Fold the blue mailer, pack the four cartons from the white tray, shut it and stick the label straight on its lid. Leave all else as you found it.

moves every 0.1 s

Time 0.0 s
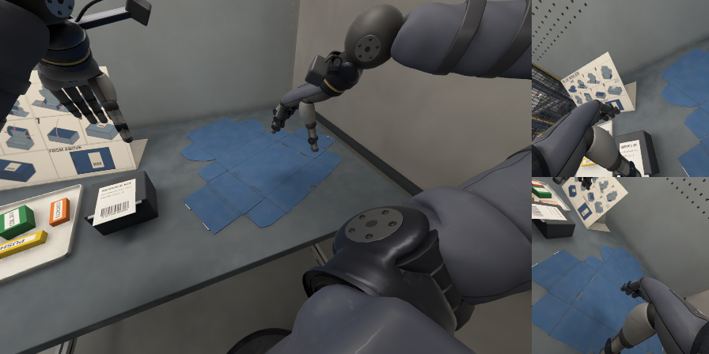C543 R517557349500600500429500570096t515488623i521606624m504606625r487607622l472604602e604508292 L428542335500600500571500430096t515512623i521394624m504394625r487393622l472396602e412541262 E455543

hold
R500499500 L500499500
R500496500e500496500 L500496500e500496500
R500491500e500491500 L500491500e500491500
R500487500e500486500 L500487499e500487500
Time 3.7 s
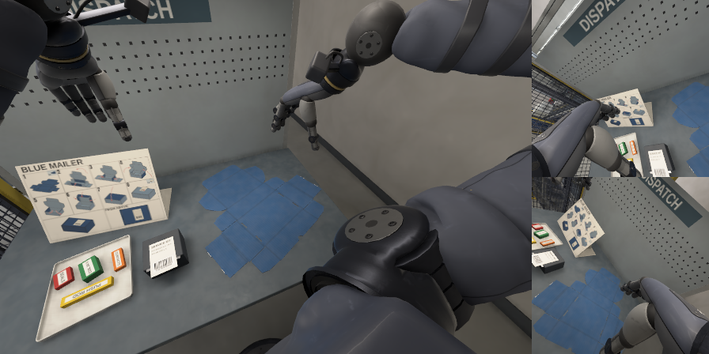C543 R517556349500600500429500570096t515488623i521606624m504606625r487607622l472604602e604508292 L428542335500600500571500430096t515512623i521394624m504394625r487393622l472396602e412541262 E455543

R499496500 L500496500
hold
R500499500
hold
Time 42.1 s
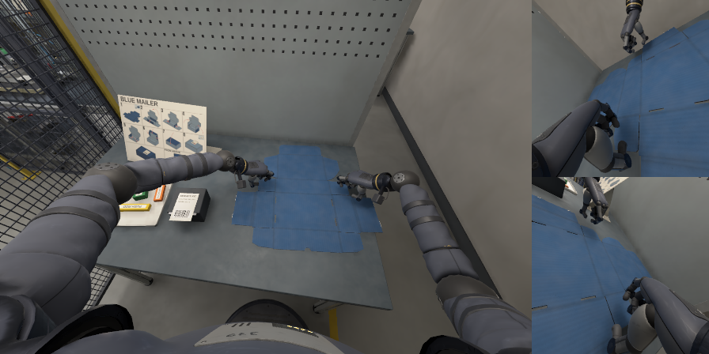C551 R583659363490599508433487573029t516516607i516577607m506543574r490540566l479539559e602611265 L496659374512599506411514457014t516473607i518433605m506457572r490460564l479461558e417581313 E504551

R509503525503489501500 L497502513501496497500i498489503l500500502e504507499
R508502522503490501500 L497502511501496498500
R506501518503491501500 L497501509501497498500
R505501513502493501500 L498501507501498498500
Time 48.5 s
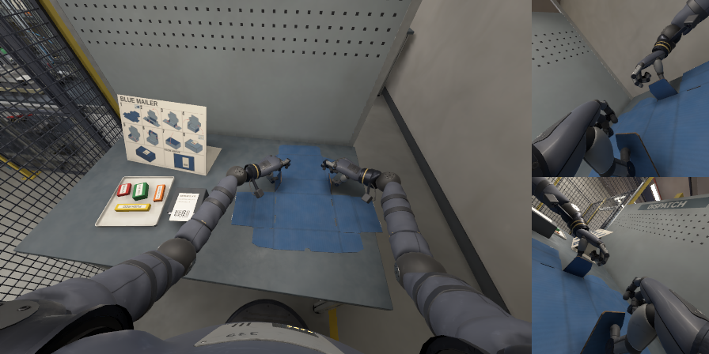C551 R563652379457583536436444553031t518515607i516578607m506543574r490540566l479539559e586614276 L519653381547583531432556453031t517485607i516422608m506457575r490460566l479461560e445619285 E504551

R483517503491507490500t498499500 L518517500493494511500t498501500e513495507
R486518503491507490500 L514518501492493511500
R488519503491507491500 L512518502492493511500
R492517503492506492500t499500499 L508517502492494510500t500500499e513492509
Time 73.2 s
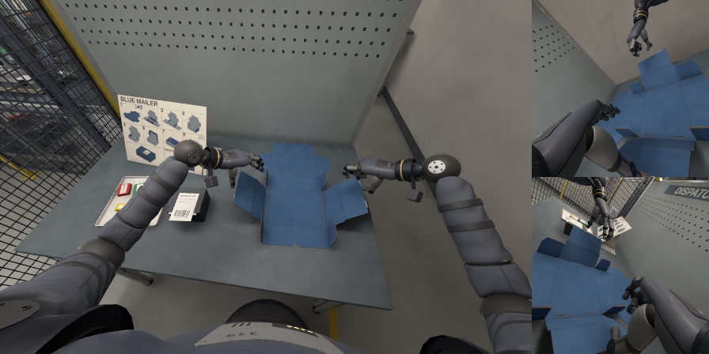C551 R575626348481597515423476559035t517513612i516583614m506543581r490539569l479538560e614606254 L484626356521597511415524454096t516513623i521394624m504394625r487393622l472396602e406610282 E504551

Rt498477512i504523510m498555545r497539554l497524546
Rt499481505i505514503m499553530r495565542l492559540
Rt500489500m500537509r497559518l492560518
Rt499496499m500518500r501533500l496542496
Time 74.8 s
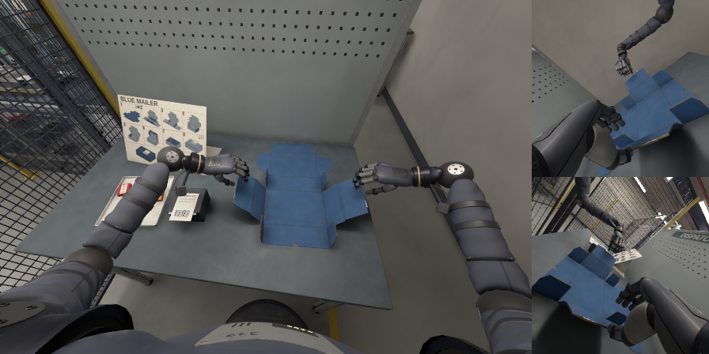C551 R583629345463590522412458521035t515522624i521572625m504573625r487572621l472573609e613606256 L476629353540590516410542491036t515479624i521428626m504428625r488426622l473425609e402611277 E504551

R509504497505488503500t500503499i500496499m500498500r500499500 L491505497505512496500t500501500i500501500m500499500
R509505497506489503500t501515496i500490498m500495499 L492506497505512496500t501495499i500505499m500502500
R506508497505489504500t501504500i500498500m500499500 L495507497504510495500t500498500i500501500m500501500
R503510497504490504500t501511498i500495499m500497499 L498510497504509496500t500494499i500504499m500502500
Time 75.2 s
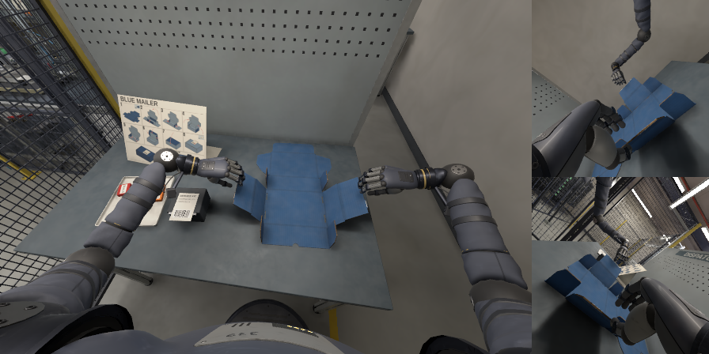C551 R586631343454586522412452502021t516531622i521565624m504569624r487571621l473573609e612605261 L473631351549586515413548510030t515476624i521431625m504430625r488429622l473427609e403611277 E504551

R499511498503493502500t499492502i500505501m500501501 L502511498503506497500t500501500i500498500m500500501
R495511499501497501500 L505510499501503498500
R493510500500499501500 L506510498t500503501
R493509500 L506509499
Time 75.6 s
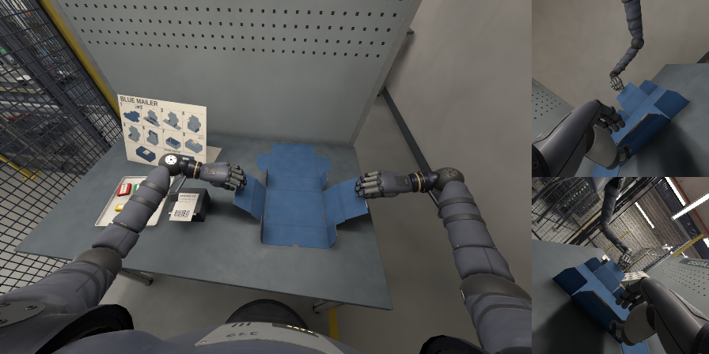C551 R585636343450584521414450495030t515525624i521570625m504570625r487571621l473573609e610606263 L475636350553584514415550517032t515476624i521430625m504430626r488429622l473427609e406613277 E504551

R493509501500500501500 L506509499500500499500m500500499
R493509501 L507509499
R494508500 L506508500
R496507500500500500500 L504506500
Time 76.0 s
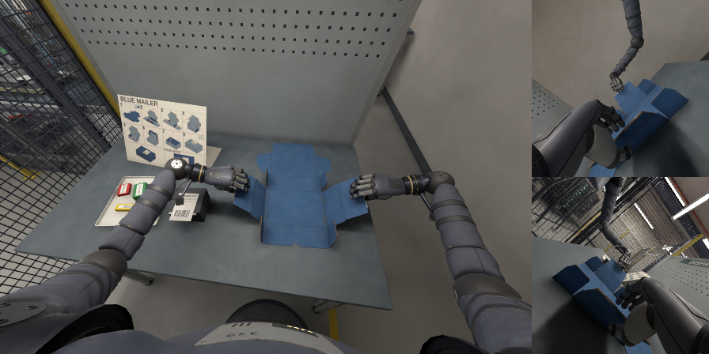C551 R582640343449583521414449495031t515524624i521570625m504570625r487571621l473573609e608608263 L478640350553583514416551517033t515477625i521430625m504430625r488429622l473427609e408614277 E504551

R497504500 L503503500500500499500
L501501500
L500500500500500500500
hold
Rt500504500i500497500m500496500r500496500l500496500 Lt500495500i500503500m500504500r500505500l500504500
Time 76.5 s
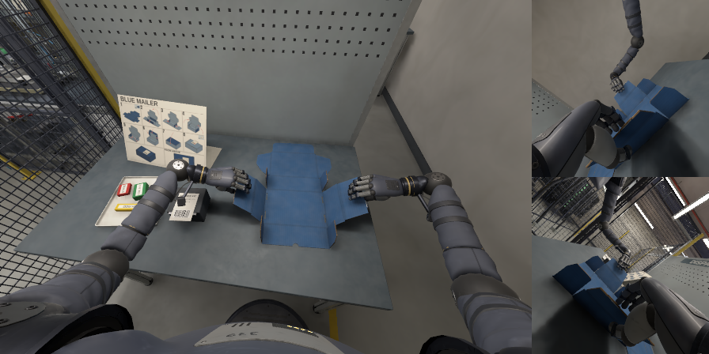C551 R581641343449583521414449495031t515524624i521570625m504570625r487571621l473573609e608608263 L478641350554583514416552517033t515477625i521430625m504430625r488429622l473427609e409615277 E504551

Rm500495500r500495500 Lt500494500i500504500r500506500l500505500
Rt500504500i500496500m500495500r500495500l500495500 Lm500504500r500506500l500505500
Rt500504500i500496500m500495500r500495500l500495500 Lt500495500i500504500m500504500r500506500l500505500
Rm500495500r500495500l500495500 Lt500495500i500504500m500504500r500506500l500505500
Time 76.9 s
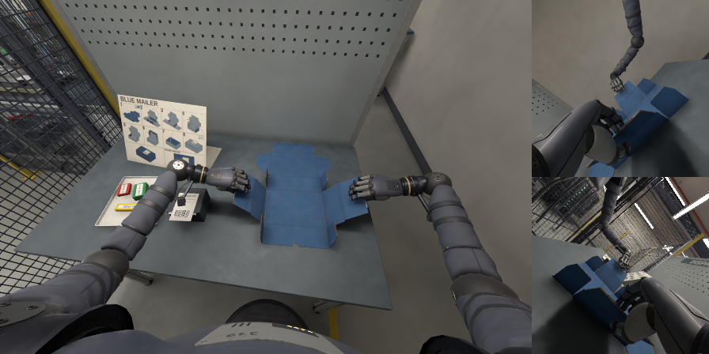C551 R581641343449583521414449495022t515528624i521566625m504565625r487565622l473567609e608608263 L478641350554583514416552517022t515471625i521434625m504434625r488436622l472432609e409615277 E504551

Rt500503500i500496500m500495500r500495500l500495500 Li500504500m500504500r500506500l500505500
Rt500503500i500496500m500495500r500495500l500495500 Lt500495500i500504500m500505500r500506500l500505500
Rt500503500m500495500r500495500l500495500 Lt500495500i500504500m500504500r500506500l500505500
Rt500504500i501496500m500495500r500495500l500495500 Lt500495500i500504500m500505500r500506499l500505500
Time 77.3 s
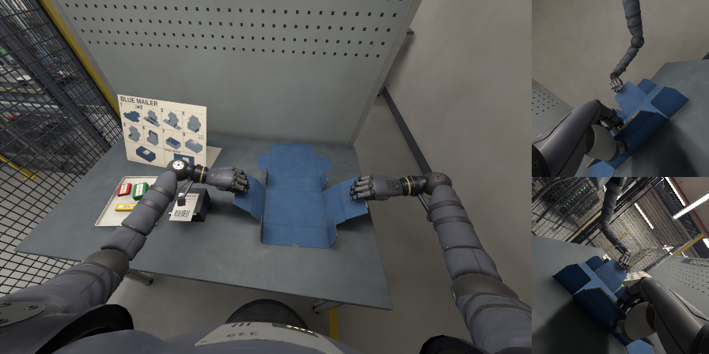C551 R581641343449583521414449495013t515532624i520561625m504558625r487559622l472561609e608608263 L478641350554583514416552517011t515465625i521439625m504440625r487443622l472439609e409615277 E504551

Rt500504500i501496500m500495500r500495500l500495500 Lt500495500i500504500m500505500r500506499l500505500
Rt500504500i500496500m500495500r500495500l500494500 Lt500495500i500504500m500505500l500505500
Rt500504500i500496500m500495500r500495500l500495500 Lt500495500i500504500m500505500r500502500l500505500
Rt500504500i500496500 Lt500497500i500505500m500505500
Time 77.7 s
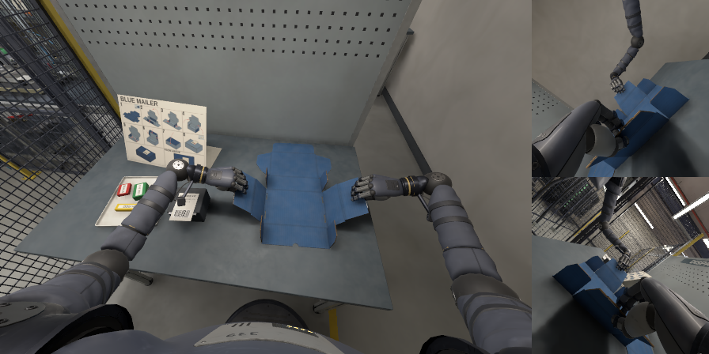C551 R581641343449583521414449495003t515536624i521557625m504552626r487553622l472554609e608608263 L478641350554583514416552517002t515461625i521443626m504445625r487449621l472445609e409615277 E504551

Rt500502500i500496500m500499499 Lt500493498i500502499m500501499
Rt500499500i500495500m500500499 Lt501483493i499507497m500502498
Rt500505499i500498500m500497499r500496500l500496500 Lt503474488i499511495m500504497
Rt502516495i499494497m500495498 Lt503475488i499513494m500507496r501503499
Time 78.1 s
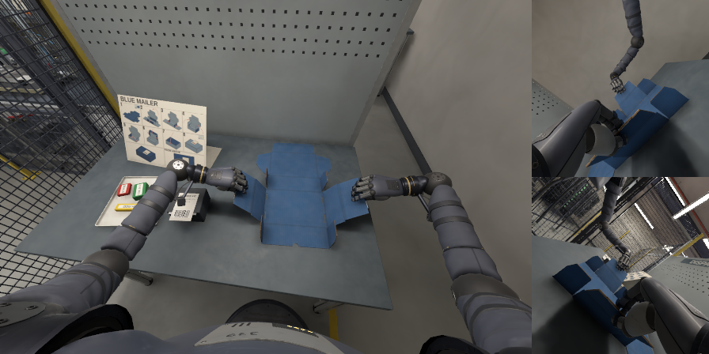C551 R581641343449583521414449495002t515536625i521553626m504551625r487550622l472552610e608608263 L478640350554583514416552517000t515458624i521443625m504445625r487448622l472447609e409615277 E504551

Rt503525490i499491495m500493497 Li499514494r501504498l501501500
R500500500500500499500t503526488i499488494m501492496 L500500500500500502500
R497498500500502491500t503525489r501496498 L502498500500498510500m501507497
R495496500499504482500t502524490i499487495m501491496r501495498 L504496499501496518500t502476489
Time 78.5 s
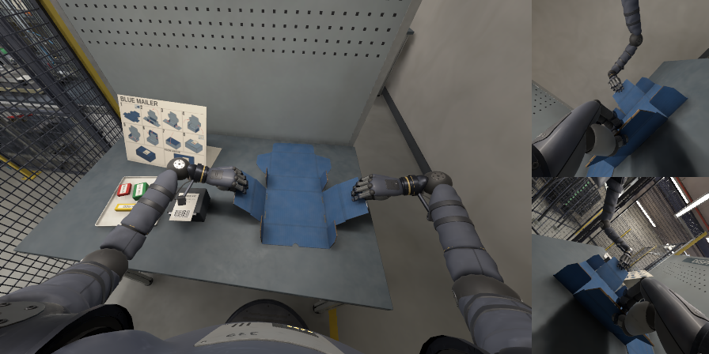C551 R581640343454586522412453495000t516539624i521553625m505551625r487548622l472549609e608608262 L479640350548586515413546516000t516458624i521444625m503446625r488449621l473448609e408614277 E504551

R494496499498505478500 L505496499502495522500
R494496500498505477500i498488495 L505497499502495523500
R494498501498505477500 L505499499501495523500
R495499501499505477500 L506500500501495522500
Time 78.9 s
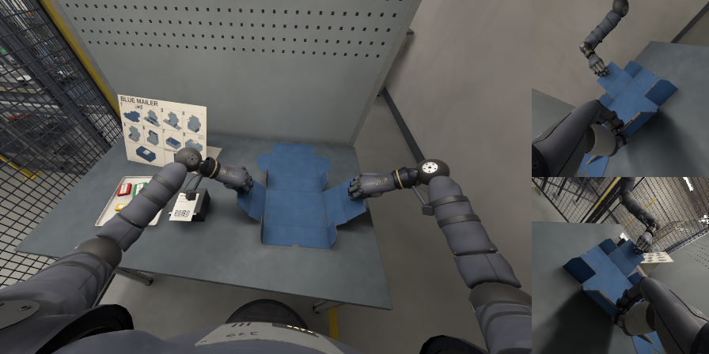C551 R579639343487597521401486503000t515539624i520553625m504551626r487548622l472549609e613605259 L480640350516597519401514510000t515458624i521444625m504445625r488448622l473448609e405609283 E504551

R495502500499505478500 L506502500502495522500
R495504500499505481500 L505504500502495520500
R497503501500504488500 L503503500501496512500
Rt503525489i500490496r502493496 Lt503476489i499512495
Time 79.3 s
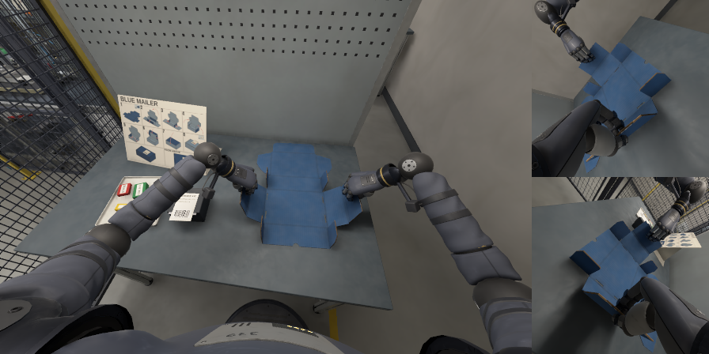C551 R578641343514597520401513508000t514538624i520552625m504551626r487550623l472549609e614604260 L481641350489597521401487504000t515458624i521445625m504445625r487447622l473448609e409606289 E504551

hold
hold
R500509500499502493500 L501509500501498507500
R499519500499503487500 L503519500501497513500
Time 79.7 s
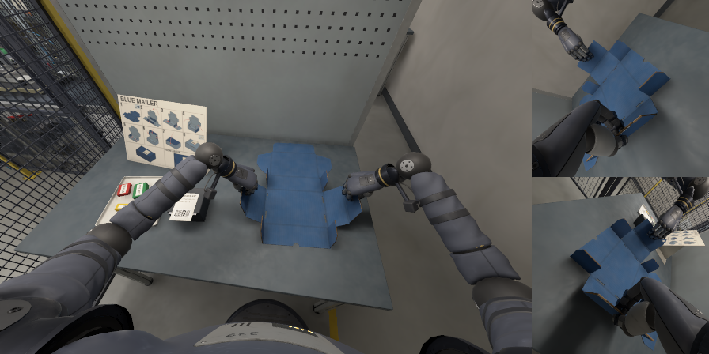C551 R578642343519596520402517509000t514538624i520552625m504551626r487549622l472549609e613604261 L481642350484596522401483503000t514458624i520445625m504445625r487447622l473448609e410607290 E504551

R497524500499504487500 L505523500501497514500
R495525501499504489500i500493497r501494497 L506525500501497512500t504475489i500509497r501506497
R495524501499503491500 L506524500501497509500
R495521501500502494500 L506520500501498506500
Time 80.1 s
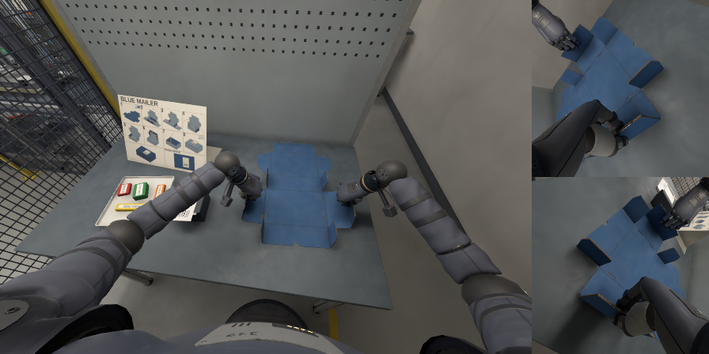C551 R578652344536592517407534513000t514537625i520550624m504550626r487550623l472549609e610606263 L482652350466592522406465499000t514460625i521447624m504446625r488446622l473447610e416608292 E504551

R495513500500501497500 L504512500i500507497l500502499
R497503500500500501500i500495498r502492496l501499499 L502503499500500498500
R503493499501498511500 L496493500499502489500t504473488i499506497
R508484499501496520500 L492485500498504480500
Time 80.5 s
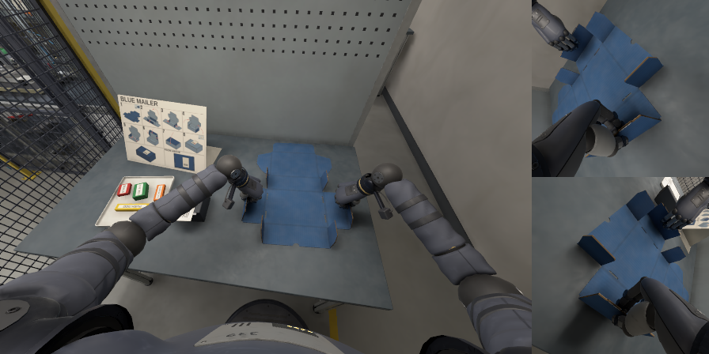C551 R578654343533593517406531512000t514537625i521550624m504550626r486550622l472549609e610606261 L481654350470593522405469501000t515460625i521447624m504446625r488446622l473447609e415608291 E504551

R510480499502496524500l500499500 L490481499498505475500
R510482499502496526500 L490482500498505474500
R510485499502495525500m501491495 L491485501498504475500i500508497
R509488500502496522500 L492488501499503478500t504475489
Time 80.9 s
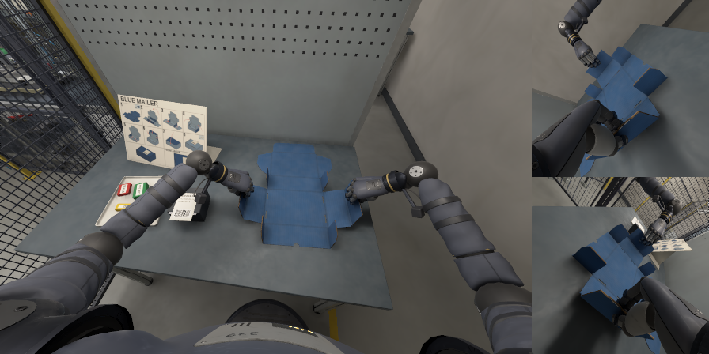C551 R581646343496598521400495504000t515538624i521551625m505550626r487549622l472549609e614604258 L478646351507598520400505509000t515458624i520446625m504446625r488447622l473448609e405608284 E504551

R505493501502498514500 L495493501500502487500
L499497501500501495500
L500499500
hold
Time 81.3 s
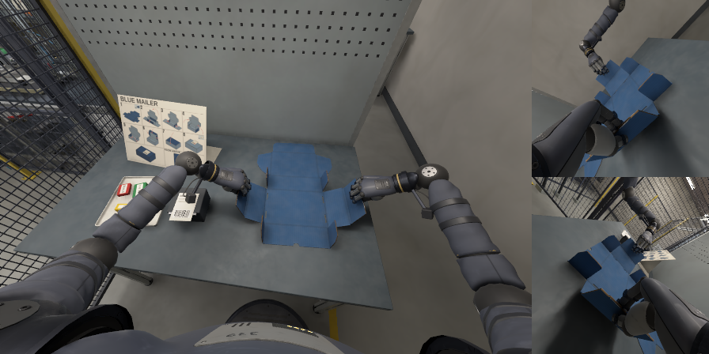C551 R582644343484596522402483502000t515538624i521551625m506550626r487549622l472548609e613605258 L477644351519596519402517511000t515458624i521445625m504446625r488447622l473449609e403609281 E504551

hold
Rt502519493i499495498m499492496r502495497 Lt503482492i499508497m500506497r500504498
Rt501507498i500498499m499497499r501498499 Lt501494498i500503499m500502499r500501499
Rt500499500i500501500m500501500r500501500l500501500 Lt500501500i500499500m500499500r500499500l500499500
Rt500498500i500502500m501502500r499502500l500503500 Lt500502500i500498500m500498500r500498500l500497500
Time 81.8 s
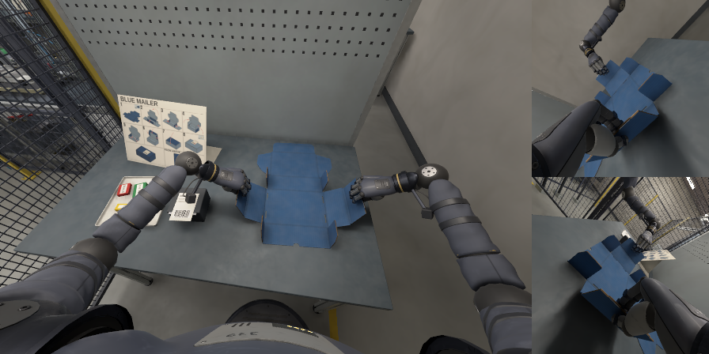C551 R582644343484596522401483502000t515537625i521552625m505551626r487549622l472548609e613605258 L477644351519596519402517511000t515460625i521445625m504445625r487447621l473449609e403609281 E504551

Rt500497500i500504500m501504500r499504500l500504500 Lt500503500i500496500m500496500r500496500l500496500
Rt500497500i500505500m501504500r500505500l499505500 Lt500503500i500495500m500495500r500495500l500495500
Rt500489500i500512501m500511500r500515500l499519501 Lt500513499i500488500m500489500r501492500l500489500
Rt500484500i500517501m499520501r500522500l499520501 Lt500519500i500483501m500488500r500482500l499481501
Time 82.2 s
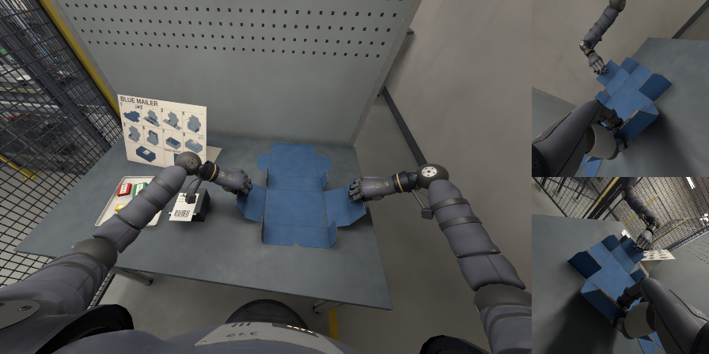C551 R582644343484596522402483503011t515532625i521558625m506557626r487556622l472556610e613605258 L477644351519596519402517511011t515465624i521438625m504439625r488441621l473442609e403609281 E504551

Rt500487500i500516501m499517500r501518500l500519500 Lt500516500i500487500m500487500l499486501
Rm499511499r501511499l501511499 Li500494500r500490500l500489500
Ri500504500m499504499 Lr500496500l500494500
Rr500501500
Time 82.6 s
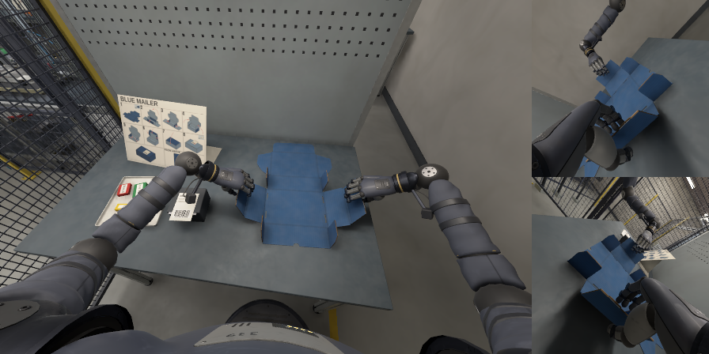C551 R582644343484596522402483503040t515519625i521574626m505574625r487575621l472576609e613605258 L477644351519596519402517511039t515480624i521426625m504426625r488426621l473425609e403609281 E504551

Lr500499500
hold
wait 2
R500498500 L500498500
R500490499 L500490500
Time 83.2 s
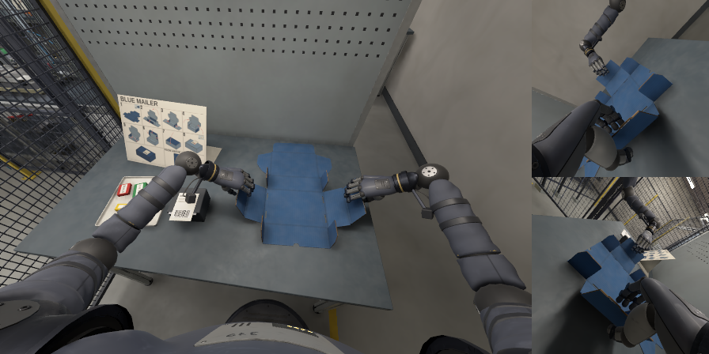C551 R582643343484596522402483503040t515519625i521574626m504574626r487575622l472577609e614605258 L477644350519596519402517511040t515481624i521426625m504426625r488425621l472423610e403609281 E504551

R501481499 L498481500
R503477500 L496477500
R504477500 L496476500
R504478499499500500500 L496478500
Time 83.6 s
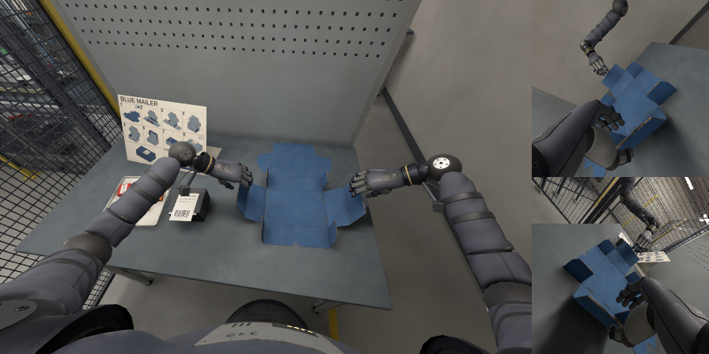C551 R583633343484596522401483503040t515519625i521574626m504574626r487575622l472577609e616602258 L476633351519596520402517511040t515481624i521426625m504426625r488425621l472423610e401606283 E504551

R504480500 L496481500
R503488500 L497489500
hold
hold
hold
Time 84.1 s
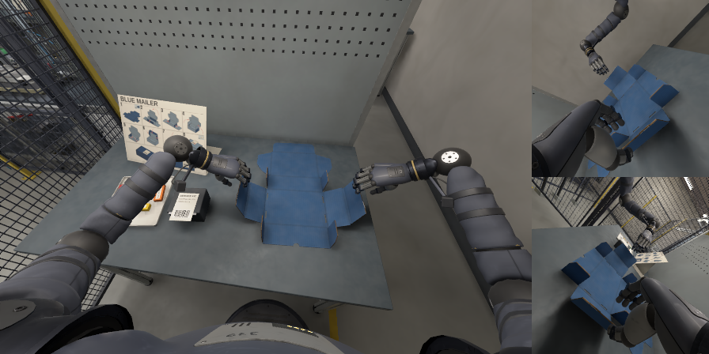C551 R584629343484596522401483503040t515519625i521574626m504574626r487575622l472577609e617600259 L475629351519596519402517511040t515481624i521426625m504426625r488425621l472423610e400604284 E504551

R484502501497506499500 L509501510500499503500t500495500i500505500m500505500r500505500l500504500
R467504502494512498500 L519502520500499505500
R454506504492517497500 L528504529499499508500i500501500m500501500l500504500
R446508504491520496500 L533506535499498510500t501489498i500505499m500502499
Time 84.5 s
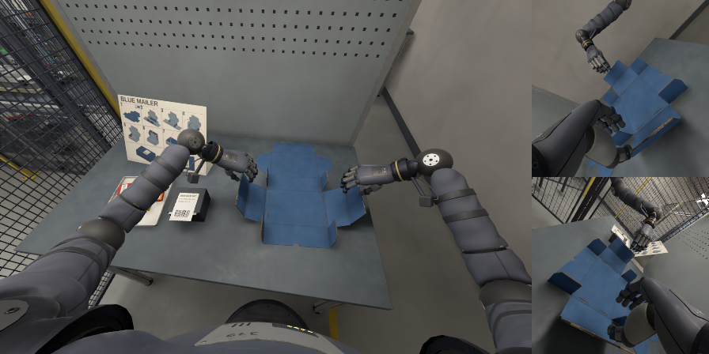C551 R572631344490598516403487520040t515519625i521574626m504574626r487575622l472577609e614603260 L482631359511598519401510509032t515476624i521430625m504430625r488430621l472427610e409603293 E504551

R441509504490522496500e476517511 L536506538500498510500t500496499i500502500m500501500
R441511504490522497500 L536506537500498510500t501491498i500506499m500504499
R446521504492518498500 L532510533500498509500t499505501i500498501m500500501
R453532503495513498500 L527516528501498507500
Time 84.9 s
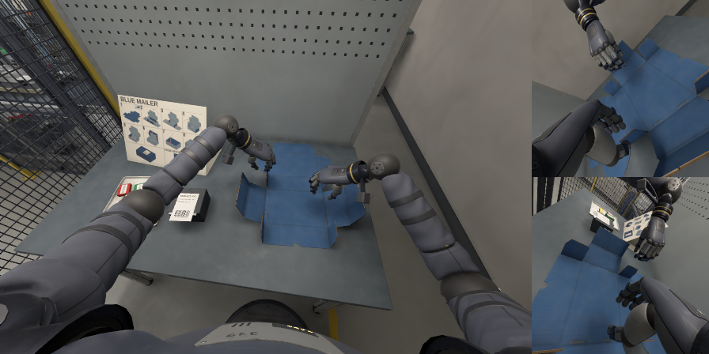C551 R547638345499600503413497550040t515519625i521574626m504574626r487575622l472577609e602611265 L497634374496598517400495506021t516469623i521434625m504432625r488430621l472428610e430596308 E504551

R464542502497508499500 L518522518501499505500
R474548501 L510526509501499503500i500499500
R483545500 L503528504t500501500
R490536500 L501527501
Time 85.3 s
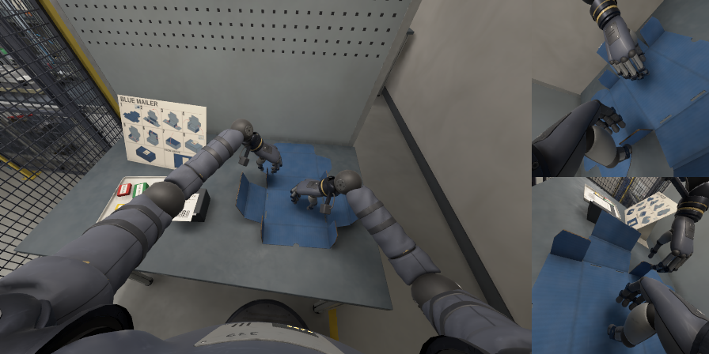C551 R535657346500600500417500556040t515519625i521574626m504574626r487575622l472577609e592617265 L502645380490598518401489505030t515475624i521431626m504431626r488430621l472428610e440595310 E504551

R496528499 L500525500
R499521500 L500521499
R501512500 L500512500
L500505501
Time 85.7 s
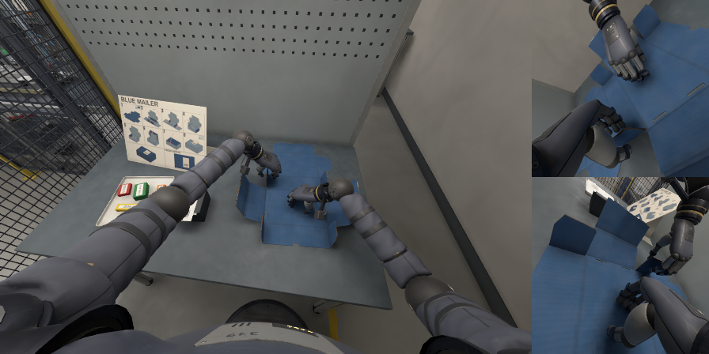C550 R533664347500600501417499556042t516518625i521574626m504574626r487575622l472577609e590619265 L502654380491598518401490505030t515475624i521431625m504431626r488430621l472428610e443597310 E504551

Rt499502500
hold
Rt499503500
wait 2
Rt499504500m499500500 L501501502
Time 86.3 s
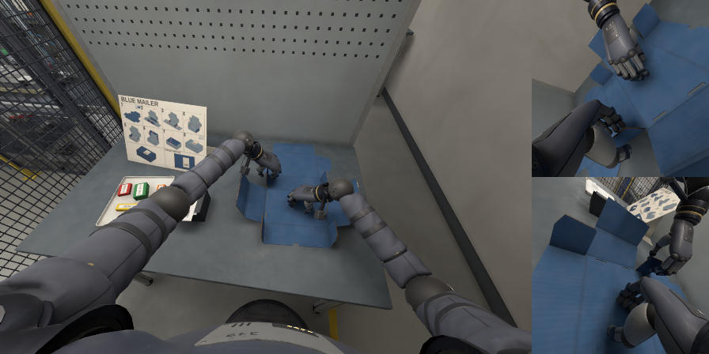C550 R533664347500600501417500556042t516518624i521574626m504574625r487575622l472577609e590619265 L502654381491598518401490505030t515475624i521431625m504431626r488430621l472428610e443597310 E504551

Rt498504500
hold
Rt498505500 L500501502
Rt498505499i500500499
Lt500495500i500505500m500506500r500505500l500505500
Rt498505499
Rm501500500 Li500506500m500506499r500505500l500505500
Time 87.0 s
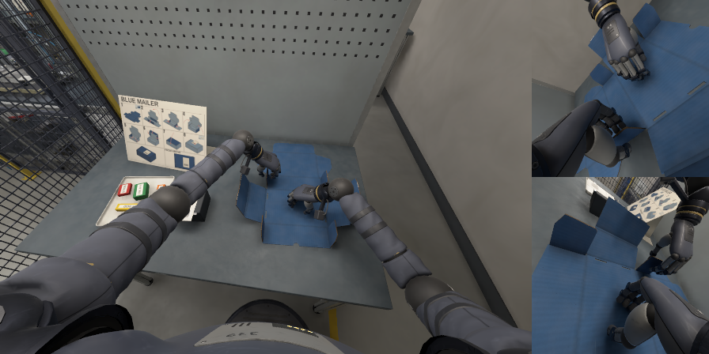C550 R533664346500600500417500556042t515518624i521574625m503575625r487575622l472577609e590619265 L502654381491598518401490505023t515472624i521434626m504435626r488434621l472432610e443597310 E504551

Rt499506500m501499500 Lt500496500i500506500m500506499r500505500l500506500
Rt500510499i500497500m501497500 Lt500496500i500506500m500506500r500505500l500506500
Rt501516497i500494499m500496499 Lt500496500i500506500r500505500l500506500
Rt501516497i500494499m500496499 Lt500496500i500506500m500505500r500505500l500506500
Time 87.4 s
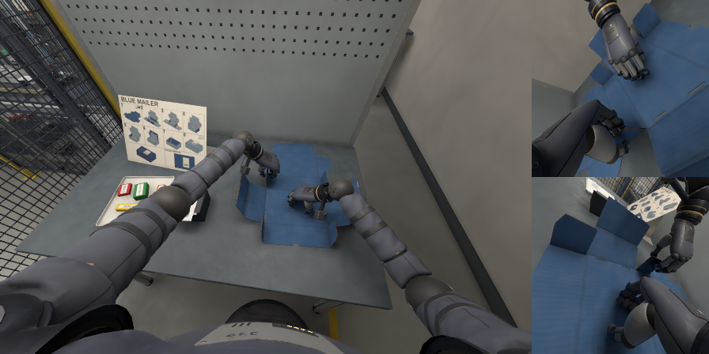C550 R534664346500600500417500556038t516519624i521572624m504573625r487575622l472577609e590619265 L502654381491598518401490505012t515468624i521441626m504442626r488439622l472438610e443597310 E504551

Rt500514498i500496500 Lt500496500i500506500m500506500r500505500l500506500
Rt500509499i500500501m500500501 Lt500496500i500506500m500506500r500505500l500506499
Rt500500501i500502501m500502501 Lt500495500i500505500m500505500r500505500l500505499
Rt499498501i500504501 Lt500495500r500505500
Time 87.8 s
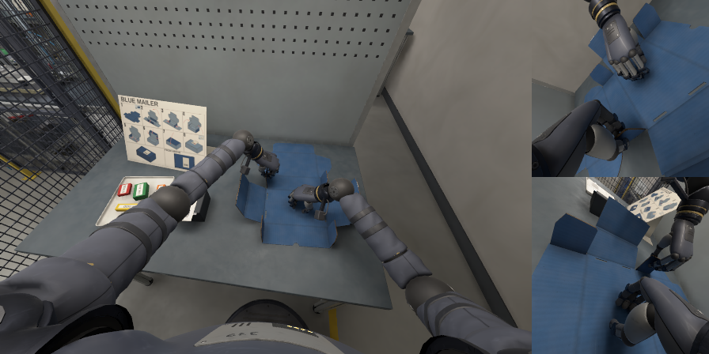C551 R534664346500600501417500556027t516527623i521567624m504570624r487575622l472577609e590619265 L502654381491598518401490505002t515464625i521447626m504448626r488445622l472446609e443597310 E504551

Rt499497501m500503501 Lt501489496i499507497m501503498r500508500l500506500
Rt499496501i500505501 Lt503478490i499512494m501506496
Rt499495501 Lt504470485i498517492m501509495r501504498
Rt499495501m500503501 L500501500501500500500i499515493m500508496r501506497
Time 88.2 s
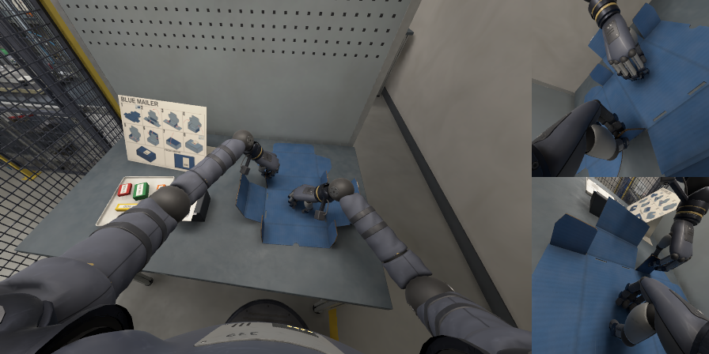C551 R533664346500600501417499556029t516526623i521569624m504571625r487575622l472577609e590619265 L502654381491598518401490505000t515462624i522449625m504449625r487450622l472451609e443597310 E504551

Rt499495501i500505501 L500501497504500500500i497516493
Rt499495501 L500501493508500500500r501504498
L499501490512500499500t503470486r501505498
L498501487515500499500
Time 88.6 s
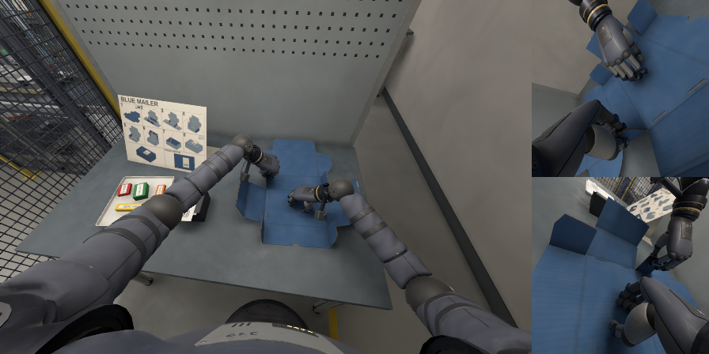C551 R533664346499600501417499556030t516526623i521569624m504572625r487575622l472577609e590619264 L502653379492595530401490504000t515462624i523450625m503449625r487450622l472452609e436602305 E504551

L498501484516500499500
L499502482517500499500
L500503482516500499500
Rt498496501 L500505481514500499500r502506497
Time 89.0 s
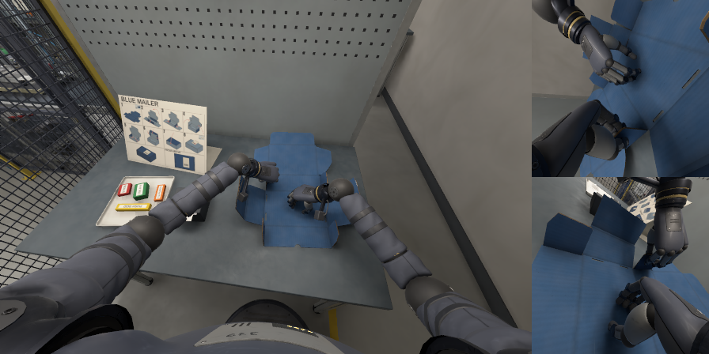C551 R533664346499600500417499556033t517524623i521571625m504572625r487575622l472577609e590619265 L502652373493584554400491501000t515462624i523450625m503450625r487450622l472452609e425610295 E504551

L500507481511500500500
L500509481507501500500
L500512481504501501500
L500515482499502502500
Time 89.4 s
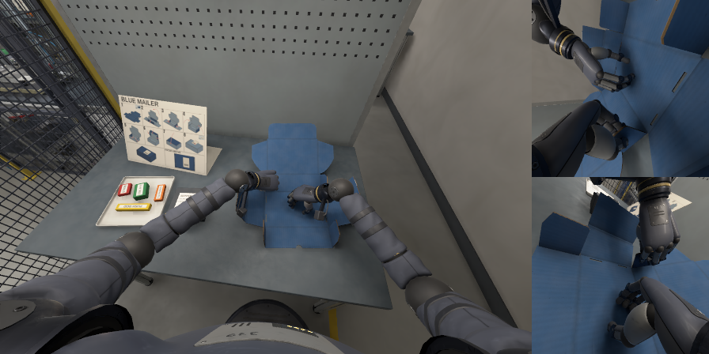C550 R533664346499600500417499556034t517523623i521571625m504573625r487575622l472577609e590619265 L502652367494575566400492500000t513462624i523450625m503450625r488451622l472452609e421614287 E504551

L499517483494503503500t507470486i496517492r500504498
L498519485491503504500
L498520487489504505500t507471486i497517492
L498521492489504505500
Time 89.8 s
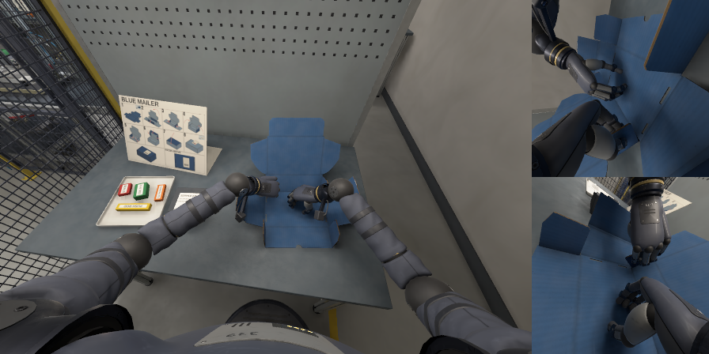C550 R533664347499600501417499556034t517523623i521572625m504573625r487575622l472577609e590619265 L502655361494580560401488506000t512461623i519448626m503450624r487452621l472452609e420614288 E504551

L498522497491503503500
L497522500493501502500
L496521502
L496518505497500502500
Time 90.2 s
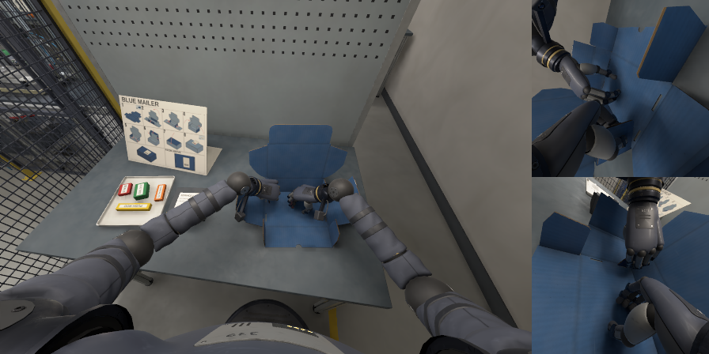C550 R533664347499600501417499556034t517524623i521572625m504574625r487575622l472577609e590619266 L502659359495584554401487510000t514459623i518446626m503450624r488454620l472452609e420613290 E504551

L495516506
hold
hold
hold
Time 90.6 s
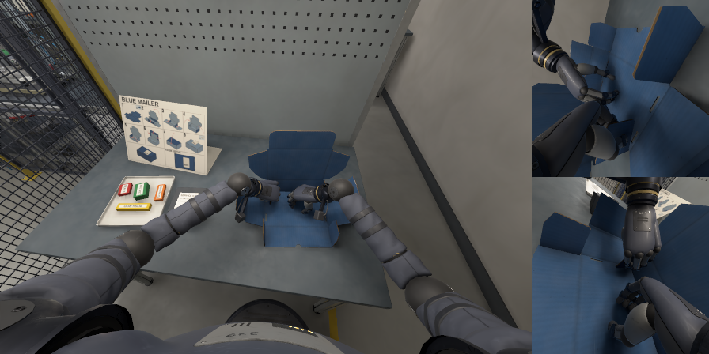C550 R533664347499600501417499556034t517524623i521572625m504574625r487575622l472577609e590619266 L502660359494584554401487510000t516458622i518445626m503450624r488454620l472452609e421613290 E504551

hold
hold
R502494498
R502476494
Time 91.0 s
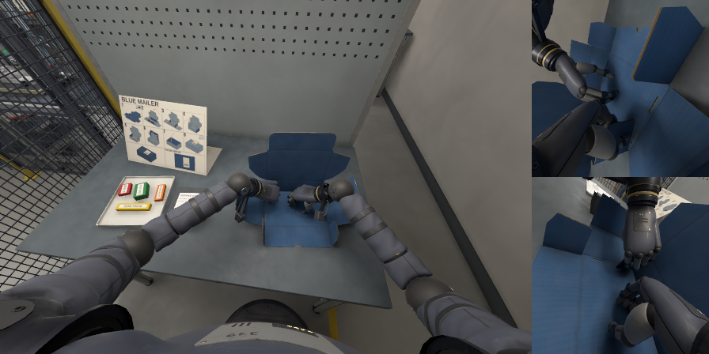C550 R533663346500600500417500556037t516522624i521573625m504574625r487575622l472577609e591619265 L502660359494584554401486510000t516458622i518445626m503450624r488454620l472452609e421613289 E504551

R502456492500499500500t499498500i500501500
R505448486502497499500
R516456477508489496500t500499500e526489488
R529471470513481494500e537486474
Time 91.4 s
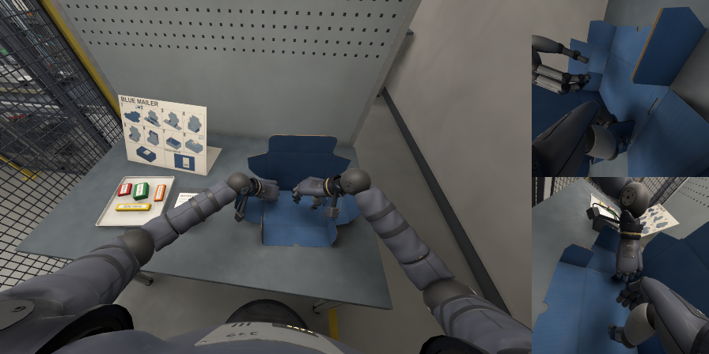C551 R537643338502600507413499549040t515520624i521574625m504574625r487575622l472577609e599615262 L502661359494584554401487510000t516458622i518445626m503450624r488454620l472452609e421613289 E504551

R537485466515477493500
R540493466516475492500
R538501468516476492500
R533509472515479493500
